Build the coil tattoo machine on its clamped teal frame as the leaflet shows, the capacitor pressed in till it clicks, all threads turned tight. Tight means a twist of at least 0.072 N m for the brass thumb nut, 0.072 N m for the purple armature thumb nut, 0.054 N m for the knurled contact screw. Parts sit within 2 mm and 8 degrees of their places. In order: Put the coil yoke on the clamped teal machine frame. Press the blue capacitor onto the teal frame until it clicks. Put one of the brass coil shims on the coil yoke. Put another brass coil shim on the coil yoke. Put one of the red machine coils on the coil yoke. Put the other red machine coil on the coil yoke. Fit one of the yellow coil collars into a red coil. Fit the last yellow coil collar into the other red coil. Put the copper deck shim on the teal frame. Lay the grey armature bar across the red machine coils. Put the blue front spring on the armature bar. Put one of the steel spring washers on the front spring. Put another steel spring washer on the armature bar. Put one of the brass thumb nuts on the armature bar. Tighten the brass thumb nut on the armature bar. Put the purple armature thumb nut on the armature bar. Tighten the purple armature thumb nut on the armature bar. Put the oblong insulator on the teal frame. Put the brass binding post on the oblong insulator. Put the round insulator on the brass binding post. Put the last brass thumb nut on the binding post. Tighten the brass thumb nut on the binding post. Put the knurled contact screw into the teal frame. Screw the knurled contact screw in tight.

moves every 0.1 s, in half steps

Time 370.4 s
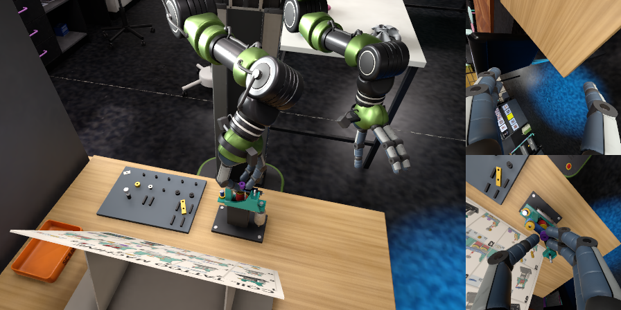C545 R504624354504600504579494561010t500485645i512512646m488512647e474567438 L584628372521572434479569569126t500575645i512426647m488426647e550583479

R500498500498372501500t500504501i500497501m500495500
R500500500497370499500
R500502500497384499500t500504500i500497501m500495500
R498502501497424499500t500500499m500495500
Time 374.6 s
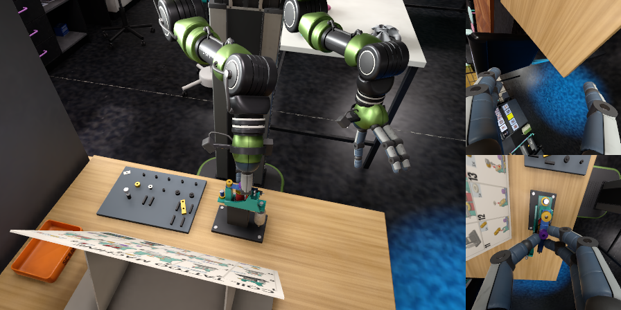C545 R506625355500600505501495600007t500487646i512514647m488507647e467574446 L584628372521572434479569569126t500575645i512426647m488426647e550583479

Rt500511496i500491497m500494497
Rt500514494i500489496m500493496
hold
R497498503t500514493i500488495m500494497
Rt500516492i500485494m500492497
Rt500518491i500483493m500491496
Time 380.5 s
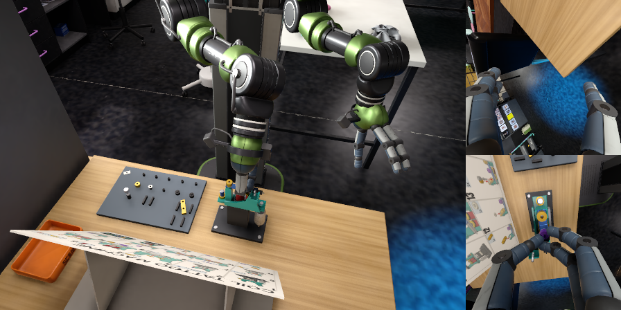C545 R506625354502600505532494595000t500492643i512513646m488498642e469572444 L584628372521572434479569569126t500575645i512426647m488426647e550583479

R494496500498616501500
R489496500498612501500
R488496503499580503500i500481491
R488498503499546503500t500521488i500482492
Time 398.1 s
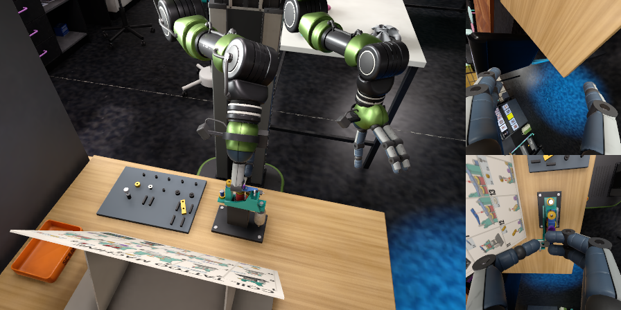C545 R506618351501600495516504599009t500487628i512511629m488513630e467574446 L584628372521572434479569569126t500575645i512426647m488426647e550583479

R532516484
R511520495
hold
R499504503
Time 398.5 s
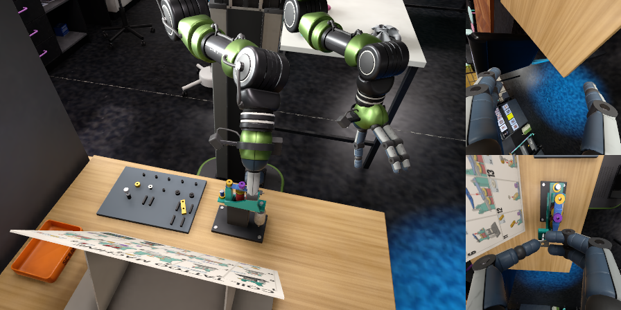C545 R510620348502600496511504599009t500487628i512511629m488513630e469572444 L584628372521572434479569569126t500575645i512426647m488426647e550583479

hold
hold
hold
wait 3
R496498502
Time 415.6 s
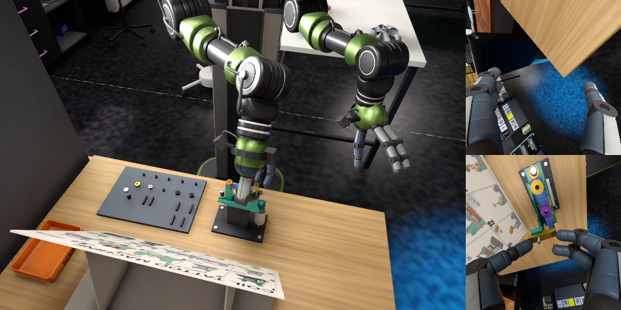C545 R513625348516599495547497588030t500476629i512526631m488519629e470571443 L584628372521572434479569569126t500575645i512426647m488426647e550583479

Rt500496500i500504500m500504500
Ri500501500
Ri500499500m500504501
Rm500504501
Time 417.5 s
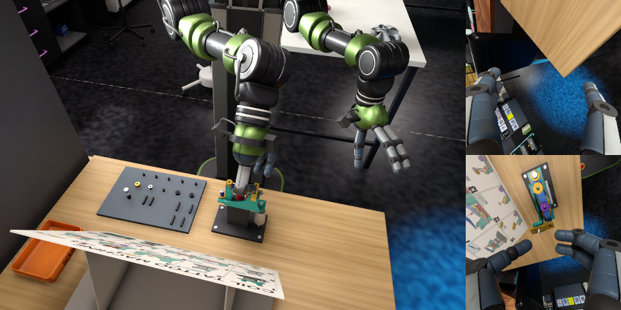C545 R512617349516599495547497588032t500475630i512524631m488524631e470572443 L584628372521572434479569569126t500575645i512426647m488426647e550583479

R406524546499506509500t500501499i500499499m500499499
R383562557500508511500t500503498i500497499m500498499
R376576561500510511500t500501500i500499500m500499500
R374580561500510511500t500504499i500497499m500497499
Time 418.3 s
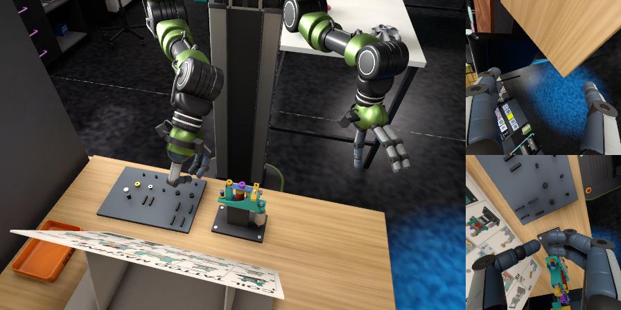C545 R473637367504600493555503583009t500487627i512513629m488514629e453582467 L584628372521572434479569569126t500575645i512426647m488426647e550583479

R376582561498508512500t500500502i500499501m500499501
R379580559498510512500t500501500i500499500m500499500
R387576556500510511500t500503499i500497499m500497499
R411568546499508509500t500501500i500499500m500500501
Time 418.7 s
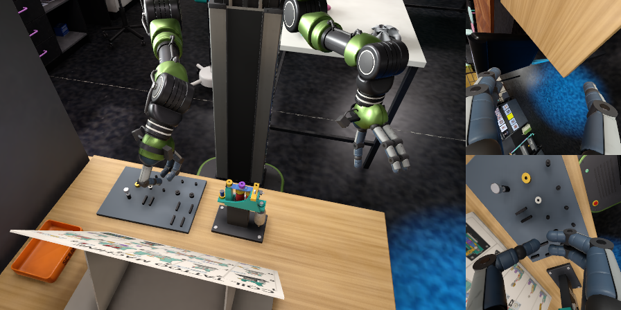C545 R453651376498600493559507580009t500487628i512513630m488513630e448584478 L584628372521572434479570569126t500575645i512426647m488426647e550583479

R440554532t500502499i500498499m500499499
R468534518t500499501i500500501m500499501
hold
hold
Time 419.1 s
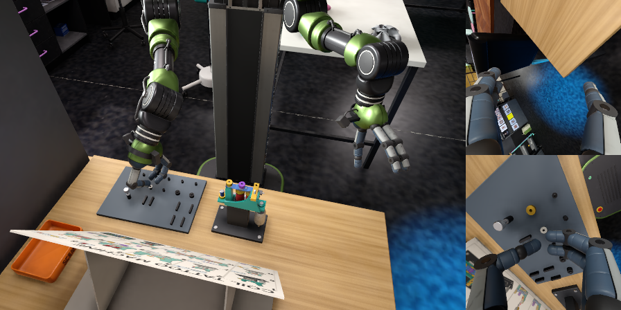C545 R445658380496600493560508579007t500488629i512512630m488512630e448584481 L584628372521572434479569569126t500575645i512426647m488426647e550583479

hold
hold
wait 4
R502500499
hold
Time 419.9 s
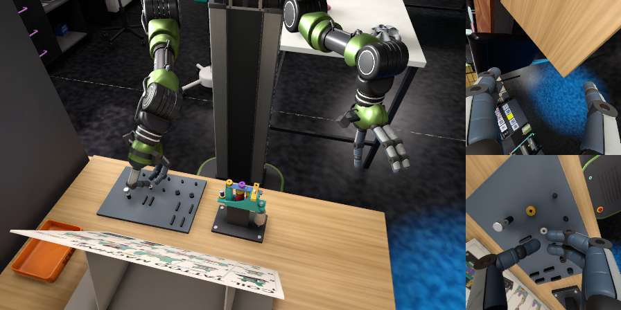C545 R445658380495600493560509579008t500487629i512512631m488512631e448584481 L584628372521572434479569569126t500575645i512426647m488426647e550583479

hold
hold
R500510504501500502500
R500522504
R500526504
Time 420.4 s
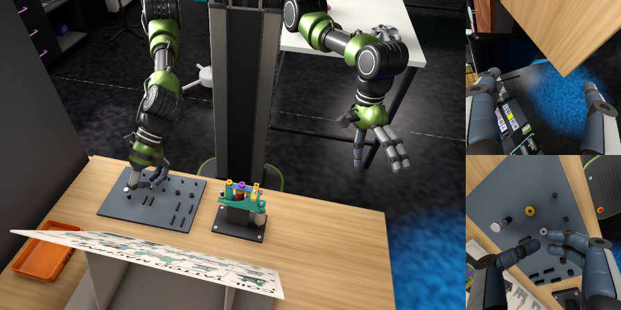C545 R445660380495600493560509579008t500487629i512512631m488512631e448584481 L584628372521572434479569569126t500575645i512426647m488426647e550583479

R500522504
hold
hold
hold
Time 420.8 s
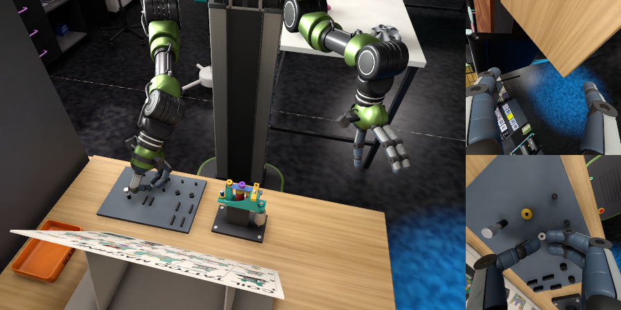C545 R445662380494600493560509579008t500487629i512512631m488512631e448584480 L584628372521572434479569569126t500575645i512426647m488426647e550583479

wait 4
R498502501500502500500
Rt500504501i500496500m500496500
Ri500495500m500495500
Rt500505500i500495500m500495500
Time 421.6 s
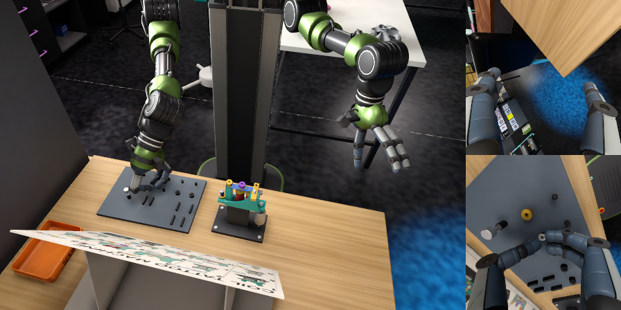C545 R445663380494600493561509579003t500490630i512510631m488509631e448584480 L584628372521572434479569569126t500575645i512426647m488426647e550583479

R501500502t500505500i500495500m500495500
Rt500502499i500499499m500499499
Rt500503497i500497497m500499498
Ri500498498
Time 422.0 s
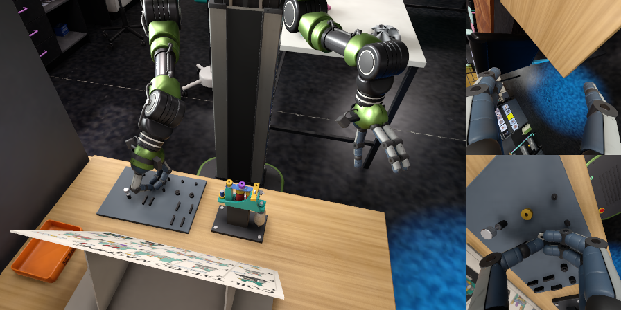C545 R445663380494600493561509579000t500492630i512509631m488506630e448584480 L584628372521572434479569569126t500575645i512426647m488426647e550583479

Rt500504497i500495498m500498499
Rt500504498
hold
hold
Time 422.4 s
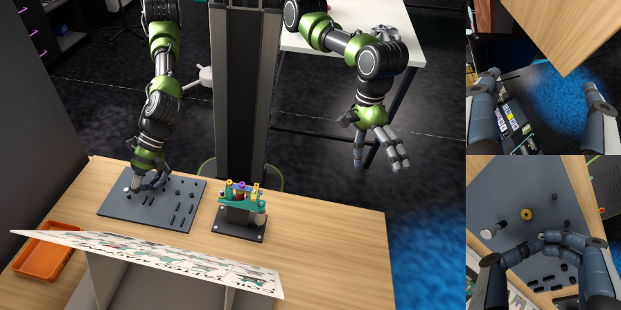C545 R445663380494600493561509579000t500493629i512509631m488504629e448584480 L584628372521572434479569569126t500575645i512426647m488426647e550583479

hold
Rt500501499i500497498m500502500
Rt500497500i500501499m500505501
Rt500494500i500503499m500508501
Rt500494501i500504500
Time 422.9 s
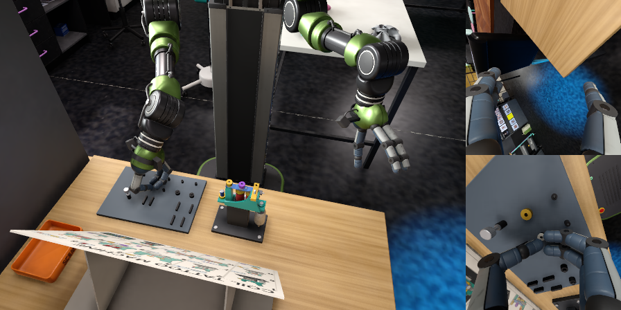C545 R445663380494600493561509579002t500490629i512509630m488508630e448584480 L584628372521572434479569569126t500575645i512426647m488426647e550583479

Rm500504501
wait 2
R499498503
R497496503
hold
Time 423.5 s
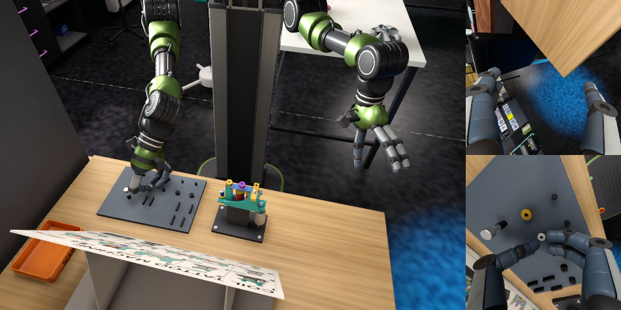C545 R445663380494600493561509579009t500486630i512512631m488512631e448584480 L584628372521572434479569569126t500575645i512426647m488426647e550583479

hold
hold
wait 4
Rt500505500i500495500m500495500
hold
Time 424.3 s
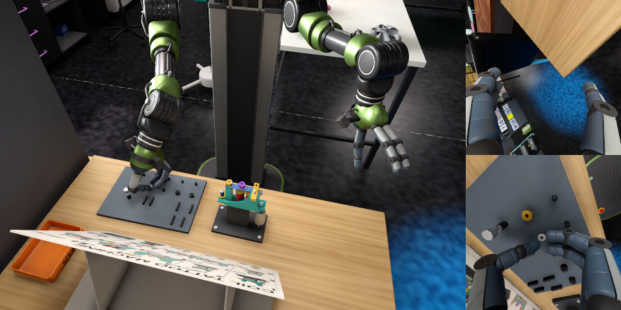C545 R444663380494600493561509579005t500488630i512511631m488510631e448584480 L584628372521572434479569569126t500575645i512426647m488426647e550583479

Rt500505500i500495500m500495500
Rt500505500i500495500m500495500
Rt500502499i500499499m500499499
Rt500503497i500497497m500499498
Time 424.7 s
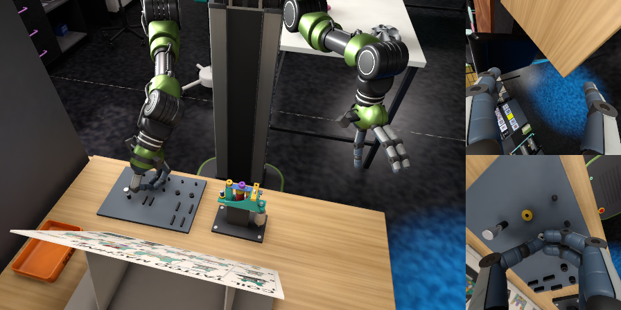C545 R444663380494600493561509579000t500491630i512509632m488506630e448584480 L584628372521572434479569569126t500575645i512426647m488426647e550583479

Ri500497497
Rt500504498i500495498m500498500
Rm500498500
hold
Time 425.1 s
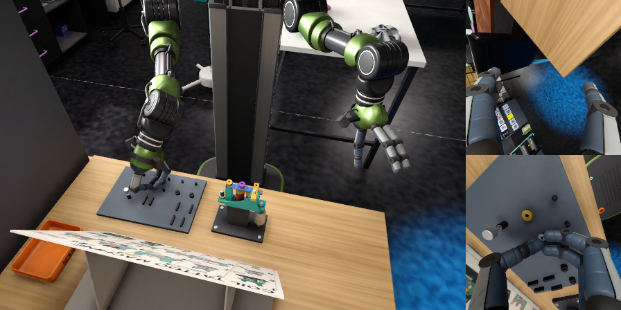C545 R444663380494600493561509579000t500492629i512509632m488504629e448584480 L584628372521572434479569569126t500575645i512426647m488426647e550583479

hold
R501496502
R501492502
R501488502
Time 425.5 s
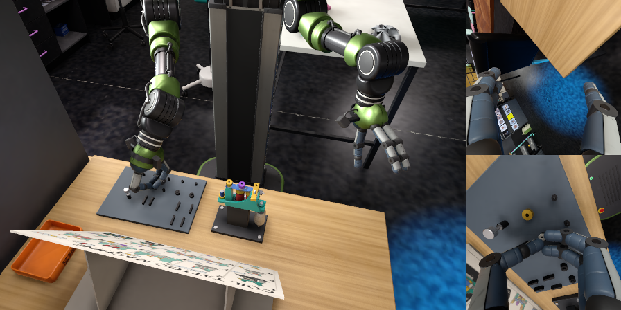C545 R445662380494600493561509579000t500492629i512509632m488504629e448584480 L584628372521572434479569569126t500575645i512426647m488426647e550583479

R501488502
R499492503
hold
hold
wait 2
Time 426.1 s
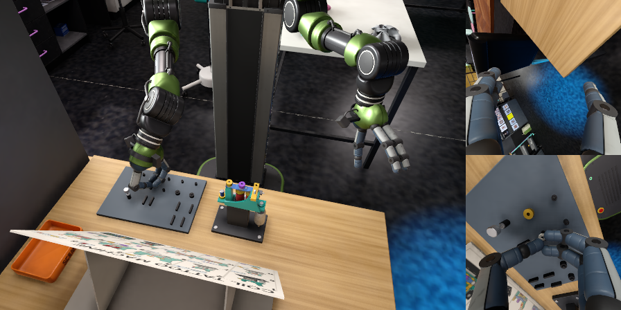C545 R444661380494600493561509579000t500492629i512509632m488504629e448584481 L584628372521572434479569569126t500575645i512426647m488426647e550583479

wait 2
R501496502
R501488502
R501464502
R506436500
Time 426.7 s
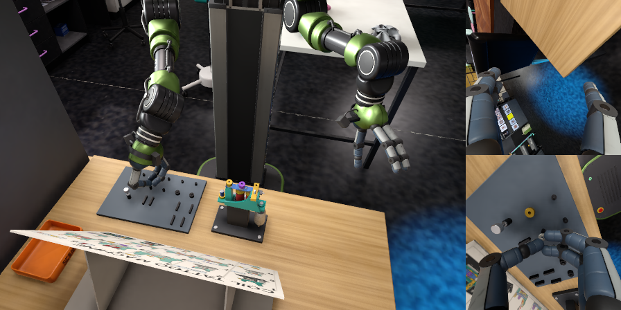C545 R445658380494600493561509579000t500492629i512510632m488504629e448584481 L584628372521572434479569569126t500575645i512426647m488426647e550583479

R524406490499500498500
R549390477500500496500
R581396460502500495500
R606414447503500492500
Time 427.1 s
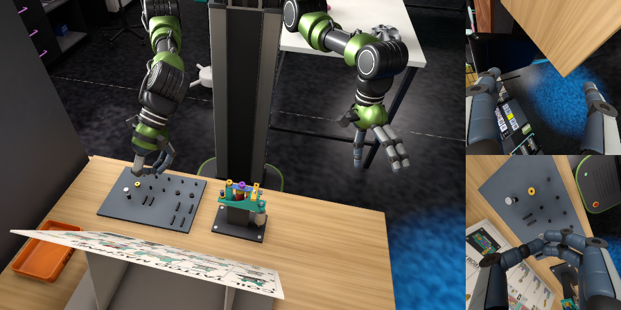C545 R454641376496600493561507579000t500492629i512510632m488504629e448584479 L584628372521572434479570569126t500575645i512426647m488426647e550583479

R623432438505500491500
R629440435504500490500
R632442436504500490500
R631444439504500490500
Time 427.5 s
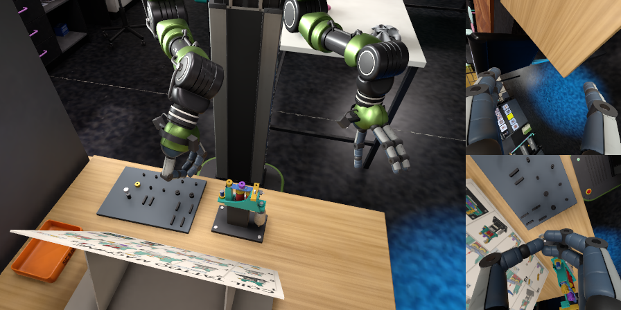C545 R475631365502600496562502579000t500492629i512510632m488504629e454582464 L584628372521572434479569569126t500575645i512426647m488426647e550583479

R631444439502498490500
R630444437502498490500
R629444435502500490500
R625446437502500488500t500502498i500495497m500501500
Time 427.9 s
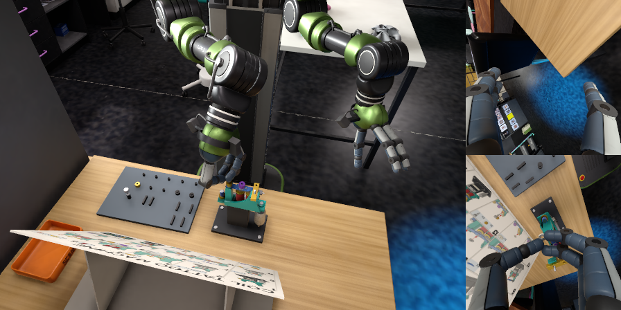C545 R497622354507600498561498579000t500492629i512510632m488504629e465575448 L584628372521572434479569569126t500575645i512426647m488426647e550583479

R609458446502500490500t500502499
R587474459503500492500
R556500474502500495500
R528518488i500496498
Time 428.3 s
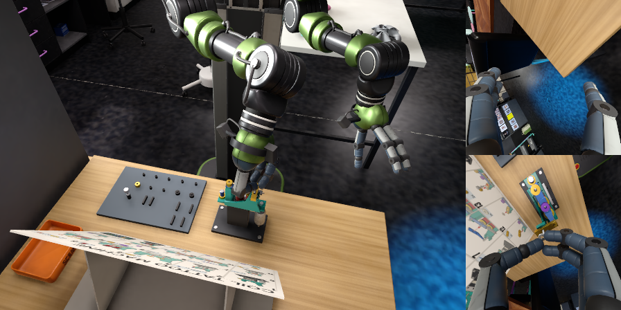C545 R512619347511599499561494579000t500492630i512509632m488505629e474567437 L584628372521572434479569569126t500575645i512426647m488426647e550583479

R509522496
R501512502
hold
hold
hold
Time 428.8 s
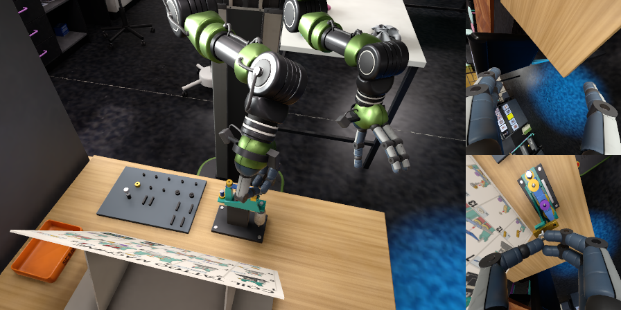C545 R513621346511599499561494579000t500492629i512509632m488505629e475566436 L584628372521572434479569569126t500575645i512426647m488426647e550583479

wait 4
R497498503
hold
hold
hold
R497500503499500498500
R498504505
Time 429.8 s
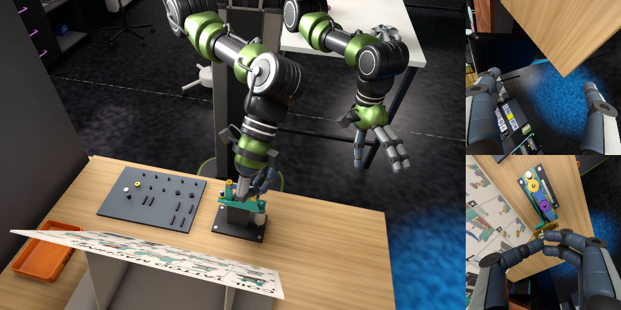C545 R512621347511599499561494579000t500492629i512509632m488505629e474566436 L584628372521572434479569569126t500575645i512426647m488426647e550583479

R498506505
R500506504
hold
hold
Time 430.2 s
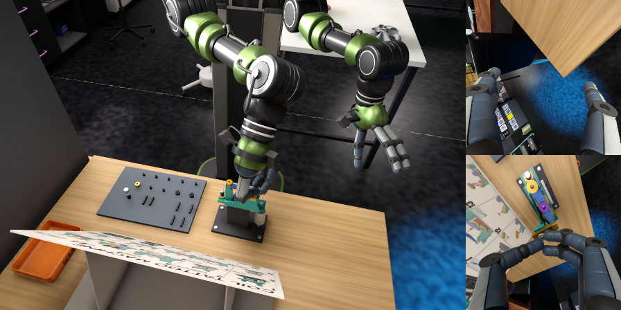C545 R513622347512599499561494579000t500492630i512509632m488505629e474567437 L584628372521572434479569569126t500575645i512426647m488426647e550583479

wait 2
R497500503
R497502503
Rt500501499i500497498m500502501
R498502501t500498499i500500498m500504501
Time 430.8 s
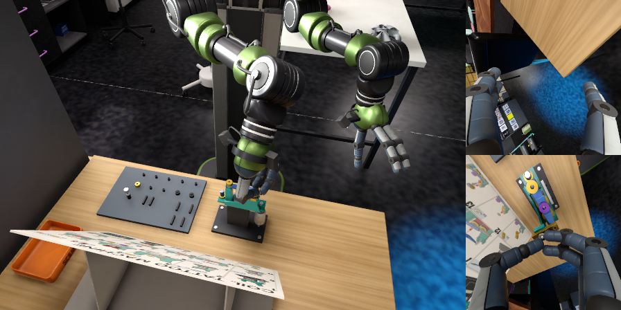C545 R512623347512599499561494579000t500492629i512509632m488506630e474567437 L584628372521572434479569569126t500575645i512426647m488426647e550583479

Rt500496500i500502498m500506501
Rt500495500
Ri500502500
R499496503
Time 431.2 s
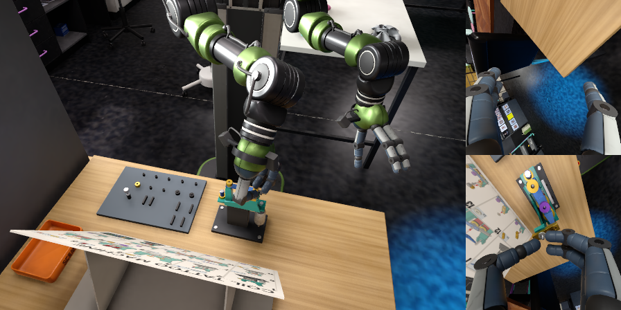C545 R513623347512599499561494579007t500487629i512511630m488511630e474567437 L584628372521572434479569569126t500575645i512426647m488426647e550583479

R499488503
R497482503
R497484503t500501500
hold
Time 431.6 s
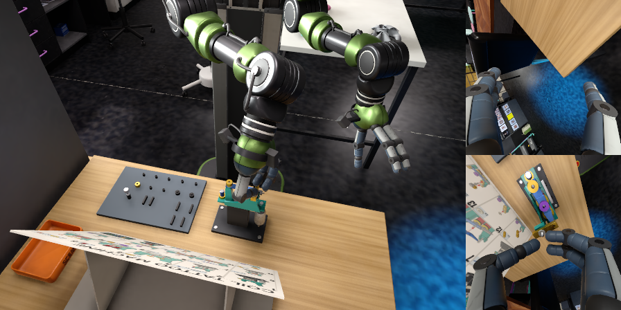C545 R512621347512599499561494579007t500487629i512511631m488511630e474567437 L584628372521572434479569569126t500575645i512426647m488426647e550583479

R499496503
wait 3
Rt500499501
Rt500492508i500507507m500508507
Rt500473517i500526516m500526516
Rt500452517i500543517m500543517
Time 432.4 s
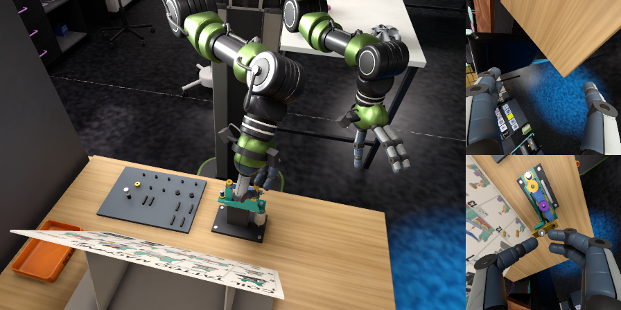C545 R513621347512599499561494579023t500479638i512519638m488519638e474567437 L584628372521572434479569569126t500575645i512426647m488426647e550583479

Rt500450509i500550510m500550510
Rt500465501i500536502m500536502
Rt500481497i500520498m500520498
Rt500491498i500511498m500511498
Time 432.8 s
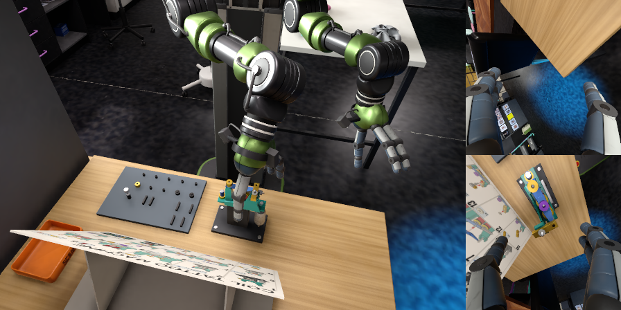C545 R513621347512599499561494579117t500432647i512566649m488566649e474567437 L584628372521572434479569569126t500575645i512426647m488426647e550583479

hold
R495500504t500503499i500498499m500498499
R482504510t500511500i500489500m500489500
R466510516t500511500
